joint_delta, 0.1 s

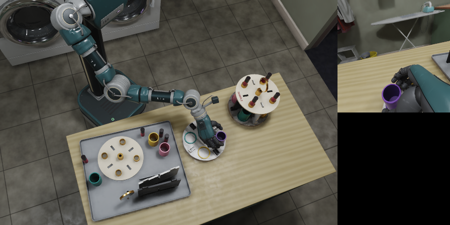R joints 47 4 -41 62 -10 -58 112, 777 -1 900, 57 44 -70, 60 -80 -1, 60, tips 15 9 124, 21 84 125, 4 84 126, -12 84 122, -27 87 109. Torso joints 720. Base. Camera 853 -566 2175, -23 35 -91, 75 66 7

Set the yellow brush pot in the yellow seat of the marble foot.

R497513502537512475489501t500500500i500500500m500500500r500500500l500500500 B500500500
